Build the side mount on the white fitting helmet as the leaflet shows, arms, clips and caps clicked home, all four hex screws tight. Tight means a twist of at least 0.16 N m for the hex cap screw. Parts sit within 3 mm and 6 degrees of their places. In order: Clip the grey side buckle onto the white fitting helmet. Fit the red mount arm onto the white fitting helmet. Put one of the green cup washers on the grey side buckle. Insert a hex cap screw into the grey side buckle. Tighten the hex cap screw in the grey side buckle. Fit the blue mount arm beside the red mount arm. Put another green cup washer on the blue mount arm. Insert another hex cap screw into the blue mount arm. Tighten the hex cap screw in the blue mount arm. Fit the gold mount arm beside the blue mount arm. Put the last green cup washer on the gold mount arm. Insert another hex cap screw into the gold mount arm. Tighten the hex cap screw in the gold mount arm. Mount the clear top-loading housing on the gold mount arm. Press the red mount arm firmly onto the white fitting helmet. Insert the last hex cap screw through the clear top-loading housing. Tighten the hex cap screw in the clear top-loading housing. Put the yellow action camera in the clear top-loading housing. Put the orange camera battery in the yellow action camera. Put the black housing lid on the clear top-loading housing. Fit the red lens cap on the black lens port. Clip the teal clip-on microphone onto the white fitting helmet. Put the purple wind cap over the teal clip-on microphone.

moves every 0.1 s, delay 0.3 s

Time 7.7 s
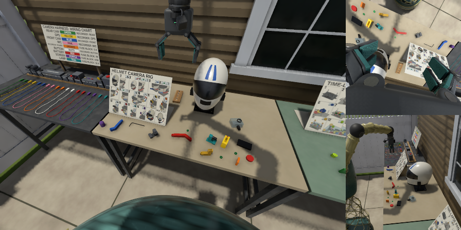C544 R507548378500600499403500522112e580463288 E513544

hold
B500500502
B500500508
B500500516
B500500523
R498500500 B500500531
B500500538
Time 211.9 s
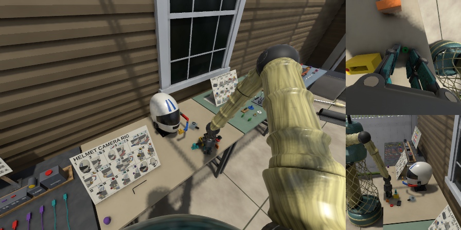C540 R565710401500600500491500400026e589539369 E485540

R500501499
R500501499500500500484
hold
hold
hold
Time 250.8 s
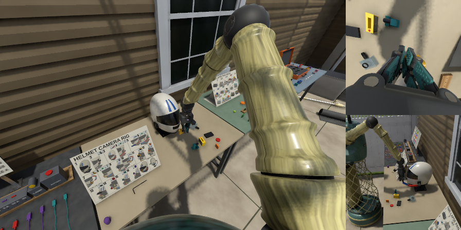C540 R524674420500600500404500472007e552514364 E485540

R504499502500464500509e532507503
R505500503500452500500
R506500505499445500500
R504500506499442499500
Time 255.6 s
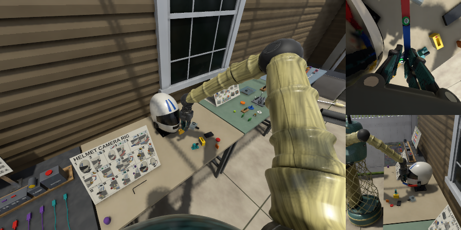C540 R525674427500600500591500457017e589534368 E485540

R504500498501538501500e494489498
R505500497501549500500e490486498
R505500496500553500500e484482498
R504500495500555500500e480480498
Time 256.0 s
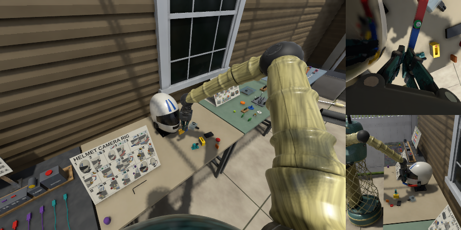C540 R524674427499600500594500466007e591536368 E485540

R503500494500555500500
R502500493500555500500
R501500493500555500500
R499500493500557500500
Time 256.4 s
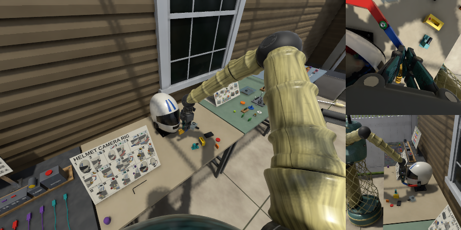C540 R526674426500600500549500413007e584529367 E485540

R497500493500557500500
R496500493500558500500e461484496
R495500495499556500500
R495500496499550500500
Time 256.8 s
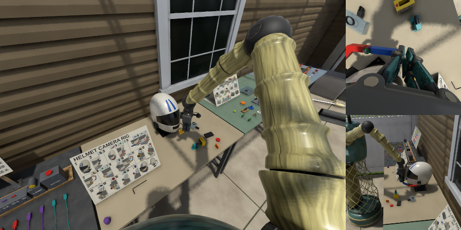C540 R526674422499600501456500410007e571520366 E485540

R496500497500538500500
R498500498500521500500
R499500499
hold
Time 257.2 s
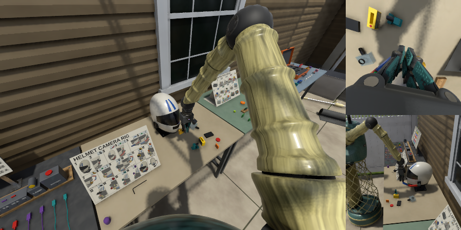C540 R524674421500600500408500460007e554514364 E485540

hold
R502499500500483500510
R504499501500464499509
R505500503499452499500
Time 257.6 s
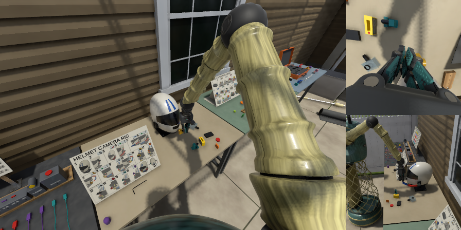C540 R524674420500600500402500478007e550513364 E485540

R505500504499444500500
R504500505500441500500
R503500506500443500500e542519504
R501500507500443500500e540522504
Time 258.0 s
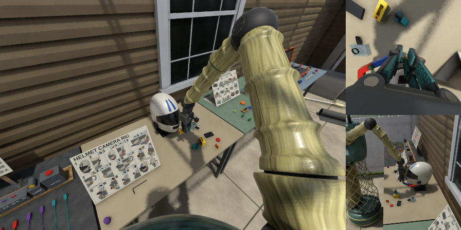C540 R526674422500600500429500429015e559515365 E485540

R499500507500444500500e534522503
R498500506500445500500e528522502
R496499506500445500500e524521502
R495500505500446500500e520520502
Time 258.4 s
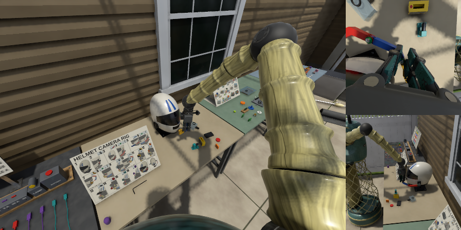C540 R527674424500600500499500400016e577524367 E485540

R494500504501447500500e516518502
R494500502501451500500e513516502
R494499502500456500484e511514501
R497500500500480500500
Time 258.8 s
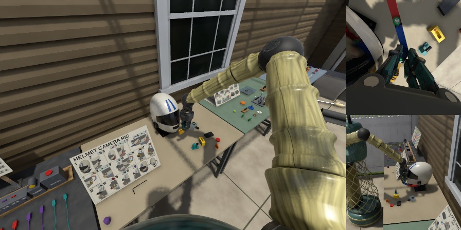C540 R525674427500600499580500440016e588532368 E485540

R501500499500514500500
R504499498500538500500
R505499497500549500500e489486499
R505499495500552500500e487484498
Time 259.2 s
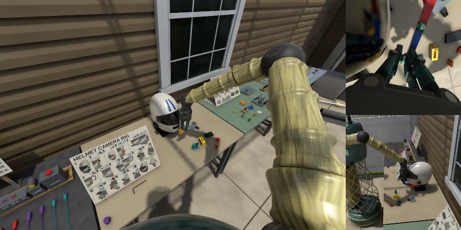C540 R524674427500600500598500480016e592538368 E485540

R504501494500553500500e482482498
R503500493500553500500e478480498
R501500493500554500500e475480498
R500500493500556500500
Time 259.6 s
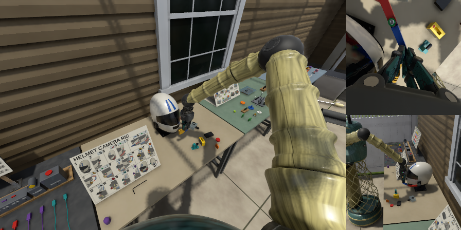C540 R526674426499600500559500419007e587532367 E485540

R498500493500556500500
R497500493500558500500
R496500494500557500500
R494500495500557501500
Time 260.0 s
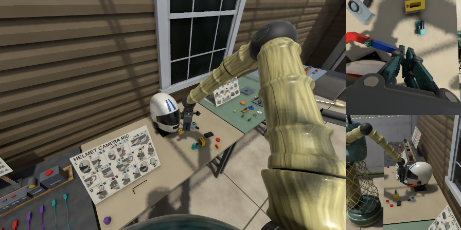C540 R527674423500600501479500402007e576523366 E485540

R494500497500550501500e467491497
R495500498500540500500e474494498
R498500499500522500500e485497499
R499500500
